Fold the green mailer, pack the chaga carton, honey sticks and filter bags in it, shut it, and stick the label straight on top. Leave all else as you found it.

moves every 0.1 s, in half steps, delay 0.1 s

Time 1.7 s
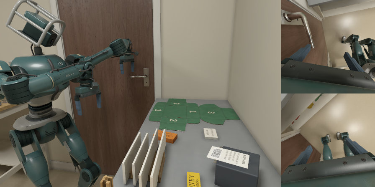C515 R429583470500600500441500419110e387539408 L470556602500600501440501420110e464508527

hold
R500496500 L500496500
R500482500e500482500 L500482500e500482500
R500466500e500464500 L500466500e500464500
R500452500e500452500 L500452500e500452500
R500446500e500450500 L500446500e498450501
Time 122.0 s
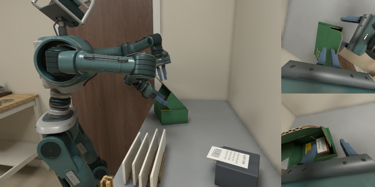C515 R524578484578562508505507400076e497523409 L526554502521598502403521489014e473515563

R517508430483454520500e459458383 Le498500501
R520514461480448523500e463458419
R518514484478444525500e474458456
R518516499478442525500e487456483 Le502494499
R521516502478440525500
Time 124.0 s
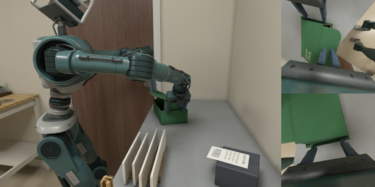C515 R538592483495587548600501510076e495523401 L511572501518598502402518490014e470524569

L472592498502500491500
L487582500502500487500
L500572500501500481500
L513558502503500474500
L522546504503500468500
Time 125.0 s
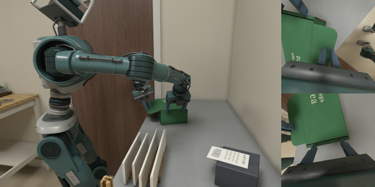C515 R538592483495587549600501510076e495523401 L505593501528596503405529490014e467535571

L520402503497500530500
L515412502497500526500
L501426498496500522500
L470446497498500515500
L436470494
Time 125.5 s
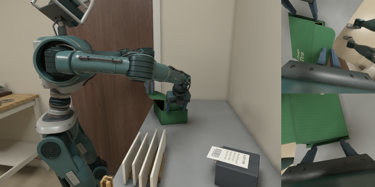C515 R538592483495587549600501510076e495523401 L506569501503600500401503490014e471524568

L436488494501500502500
L468498499
hold
hold
hold
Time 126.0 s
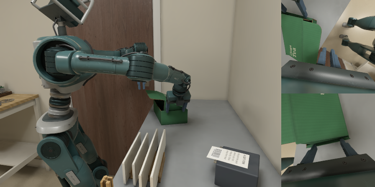C515 R538592483495587549600501510076e495523401 L495565500501600500401501490014e470523570

hold
L504502499
L506504500
L506504500
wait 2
L509546502498500509500e498516501
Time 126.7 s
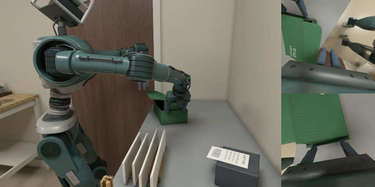C515 R538592483495587549600501510076e495523401 L496565500500600500401500490014e470523570

L516584506498498515500
L529576508500498513500
L542542506499498502500
L552524505501500489500
L561526507502500479500
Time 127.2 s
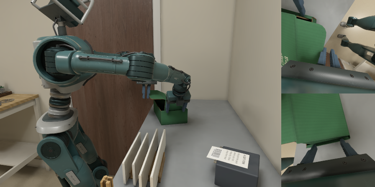C515 R538592483495587549600500510076e495523401 L501579501494600499401494489013e470529568

L565528508503500474500
L567528507503500474500
L567526507503500474500
R497526497 L556524506503498474500
L500512500501498483500
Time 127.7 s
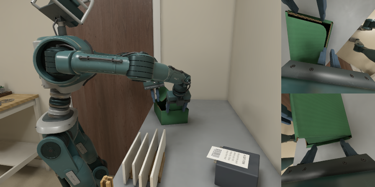C515 R538592483495587549600500509076e495523401 L517585502515599502402515489014e470530567

L439496493
L414470490499500498500e489488526
L424446491501500498500e496470520
L455422497501500498500
L489408499501500498500
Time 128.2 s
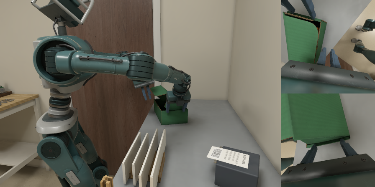C515 R538592483495587549600500509076e495523401 L502578501523597502403523489014e468528572

L533410505501500496500
L567424507501500496500
L593452512
L602478511
L569494509
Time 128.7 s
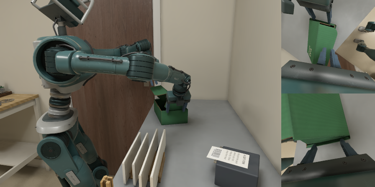C515 R538592483495587549600500509076e495523401 L516560502525597503404526489014e471518570

hold
hold
hold
hold
hold
L502504501500500500536
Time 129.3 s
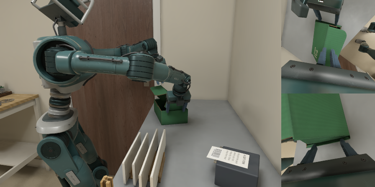C515 R538592483495587549600500509076e495523401 L522559503526597503404526489014e472517567

hold
hold
hold
hold
hold
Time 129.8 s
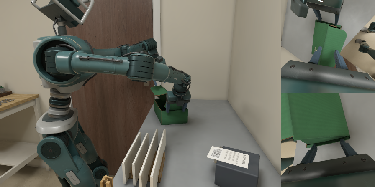C515 R538592483495587549600500509076e495523401 L521559503526597503404526489046e472518567

L504516501
L506542500500502500500
L509558502501502496500
L513558500501502489500
L515550502501500481500e494520508
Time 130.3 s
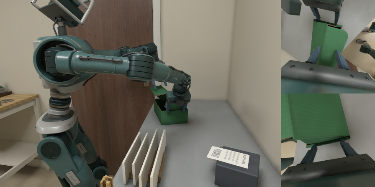C515 R538592483495587549600500509076e495523401 L522566503527596503404527490050e471521568

L520544503503500474500e493518511
L526538505503500468500e493518511
L533536505504500463500e494520508
L528532504504500463500
L509534503505500467500
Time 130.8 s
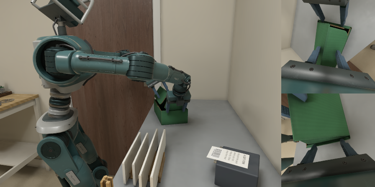C515 R538592483495587549600500509076e495523401 L527577504550587505414550491051e470526570

L494536502503500474500
L487538500501500483500
L491532498502500491500
hold
L502508499
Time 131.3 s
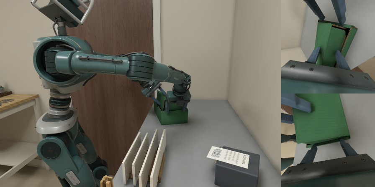C515 R538592483495587549600500509076e495523401 L526585504566575506426567492051e468533572

hold
hold
hold
L487502498500500500500
L472502496
L470516497
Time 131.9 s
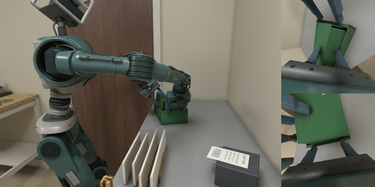C515 R538592483495587549600500509076e495523401 L524585503567574507426567493050e467533572

L477532499
L485542498
L489542499
L494540500
L494536500
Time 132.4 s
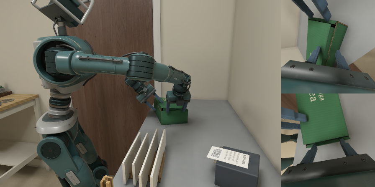C515 R538592483495587549600500509076e495523401 L519593503567574507426567493050e466538572

L498524499
hold
hold
L502502501
R497520497495498497460 L502496501500500500460
R498482492495498497460 L503460503500500500460e505472509
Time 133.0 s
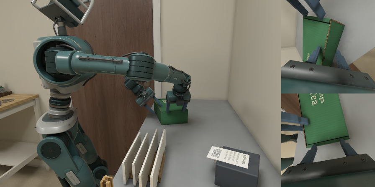C515 R538592483495587549600500509076e495523401 L518597503567574507426567493050e465541571

R499440482495500497460 L507424508497498503460e506452515
R504410465494504493462 L512430526486484508460
R503416441491508490500 L516460545473466514500
R504448415484520480500e467440431 L521484556465456517500
R506478394476530470500e460440428 L524492560463456517500
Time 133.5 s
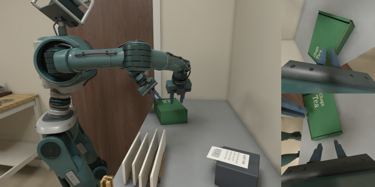C515 R538578476499589545600497507039e493514393 L520584508562578507424561477014e464534576

R505492384473534464500 L524494560461456518500
R505494384471534465500 L523492558461456518500
R505494384471536465500 L524492560464454519500
R504494380470536463500e459486452 L524494560464454519500
R504492380470536463500e459492454 L524492560463456517500
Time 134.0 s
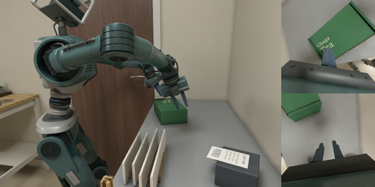C515 R539574443540591514591463480028e481503375 L527582525544590499438530427000e457535585

R502490380470536463500e462512455 L526492559463456517500
R502490380471536465500e465528458 L526492559464456519500
R500490381471536465500e469532465 L525492557464456519500
R501492383470536463500e472536471 L525490555463456517500
R500498389470536463500e481536479 L525490557463456517500
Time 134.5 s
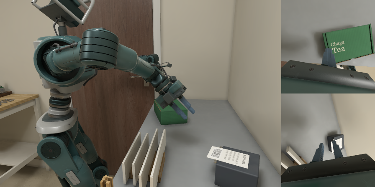C515 R539571412565571475564430469028e471506364 L533579540532593483471493405000e453536590

R506520407477528473500e487540485 L527490557463456517500
R511544432487516483500e493538492 L526490553465458517500
R516568456e507532502 L516494533478474511500
R520576475 L506498513493490504500
R514550490
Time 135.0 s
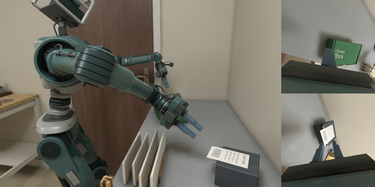C515 R542582393570554454545416470028e468516361 L539577552528590467505465407000e451536591

R504520499
hold
hold
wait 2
L498498499
hold
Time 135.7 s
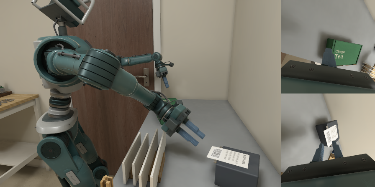C515 R543586392570555454546416470028e470518362 L539577552528591468505465406000e452536591

hold
hold
R510512491
R520524484
R525530480 L500500500
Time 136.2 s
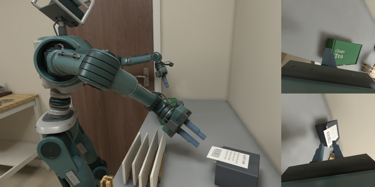C515 R545588391570555454546416470028e470518363 L538577552528591468505465406000e451536591

R525526480
R526518482
R526510484
R517506489
hold
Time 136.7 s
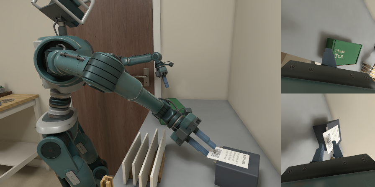C515 R551593386570555454546416470028e472520364 L538577552528591468505465406000e451536591

hold
hold
R500500500500500500472
hold
hold
hold
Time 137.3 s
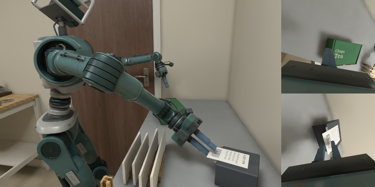C515 R552593386570555454546416470016e472520364 L538577552528591468505465406000e451536591

hold
hold
hold
hold
hold
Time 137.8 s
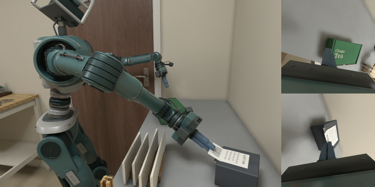C515 R552591386571552454544415471002e472520364 L538577552528591468505465406000e451536591

R498502501502500506500
R500488500
R500480500
R502468499
R503462497499500498500
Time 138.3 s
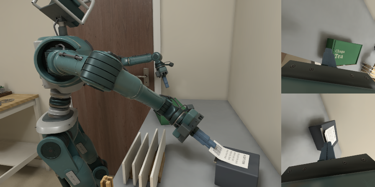C515 R553588386571554454545416470000e471519363 L539577552528591468505465406000e451536591

R507458496496500493500e494486493
R507450496489500484500e498488499
R502442501482500476500e500492500
R496442514481498470500
R491448532484494474500
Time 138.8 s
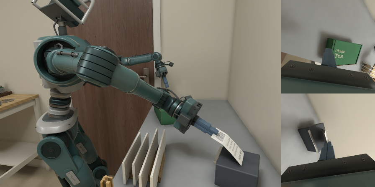C515 R553575385577540450534408478000e469516362 L538577552528591468505465406000e451536591

R486468565491490484500e514514512 Le502500499
R481486597496484493500
R477498613499482498500
R476498616499482498500
R474498614500482500500e546506549
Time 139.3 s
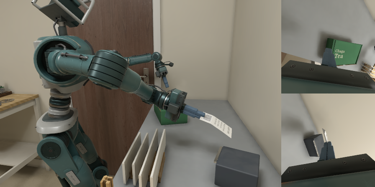C515 R549569407586529458526404487000e475519366 L538577552528591468505465406000e451536591

R474498616500480500500e549502558
R476496616499480498500e548504563
R476498614499482498500e545512568
R476498614500482500500e541512569
R476498614500482500500e538512572
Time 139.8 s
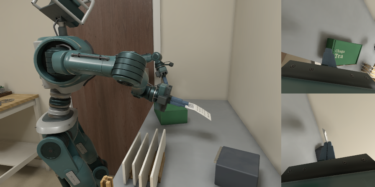C515 R542568437592527473526404492000e487521382 L538577552528591468505465406000e451536591

R474496616502480499500e534514578
R474498616502480499500e530510581
R476498614499482498500
R474498614499482498500
R474496614500480500500
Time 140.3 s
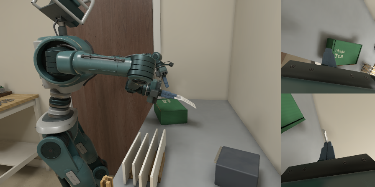C515 R535567467596527489526404497000e496524403 L538577552528591468505465406000e451536591

R472496617500480500500e511508584
R474496614500480500500e505504588
R475500612499480498500e500504585
R487512596499484498500
R496524572500488500500
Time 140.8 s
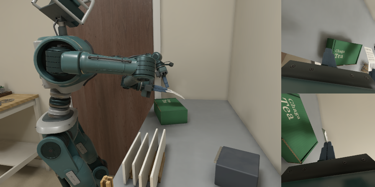C515 R528567497596526506526403502000e498527425 L538577552528591468505465406000e451536591

R501520539
hold
hold
hold
hold
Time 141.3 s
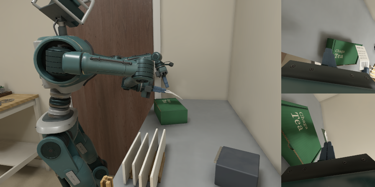C515 R528570504596526509526403503000e497529432 L538577552528591468505465406000e451536591

R498522499 L505500461
R495540497 L508500422
R491544497 L510500401
R489536497 L511500405
R487532500 L509500405e536500458
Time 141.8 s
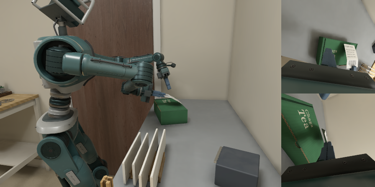C515 R527577504596526509526403503000e496533433 L540577536528591468505466406000e456537586

R489530499 L509500412e534496459
R489530499 L506500444
R489530499 L502500479
R492530500e496512507
R496526499 L501502496
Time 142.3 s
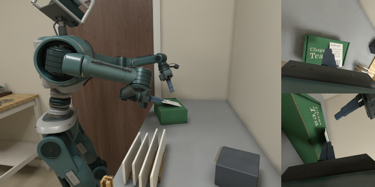C515 R524585504596526509526403503000e495539434 L542577522528591468505466406000e462537578

R498516499 L500516466
L499534434
L499544419
L499544425
L498540452
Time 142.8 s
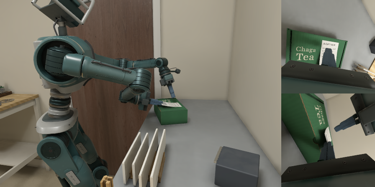C515 R524588503596526509526403503000e494540435 L541584509528591468505466406000e465540572

L498534480
L499532498
L500528500
L500520500
hold
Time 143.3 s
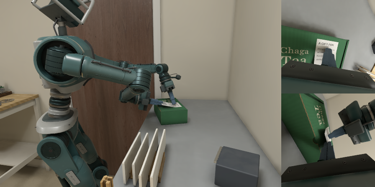C515 R524588503596526509526403503000e494540435 L541591504528590468505465406000e466544568

hold
R500500500500500500512
hold
hold
hold
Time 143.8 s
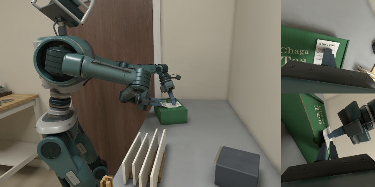C515 R524588503596526509526403503012e494540435 L541591504528590468505465406000e466545568

hold
R498496501
R494492500
R480492497
R470498497
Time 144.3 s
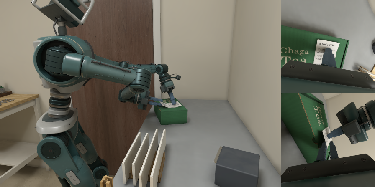C515 R522587503596526509526403503012e494540435 L541591504528590468505465406000e466545568

R463500496
R464498492 L502510501
R473486466 L513496502
R486476438e513478454 L526484503e515480487
R492470423e516468441 L534494502
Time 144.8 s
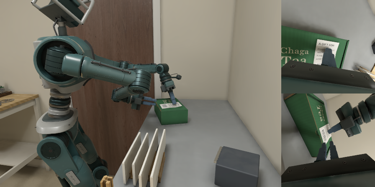C515 R514585498596526509526403503012e494541434 L543590505528591468505466406000e466544567

R489468420e512468436 L530512503
R487468422 L518520503
R489468422 L502508501
R490470424 L485494500
R491472428e498470436 L466482498
